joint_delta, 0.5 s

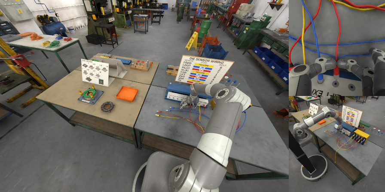R joints 22 64 27 74 -61 60 -84, 730 -119 47, 3 -17 -98, 1 98 -17, 0, tips 0 -13 158, 30 94 177, 0 10 160, -30 95 176. Torso joints 841. Base. Camera 16 179 889, 64 19 -74, 29 -96 0

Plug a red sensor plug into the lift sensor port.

R484535498426506546451500t500504498i500500500m500494496r500499500 B500500500
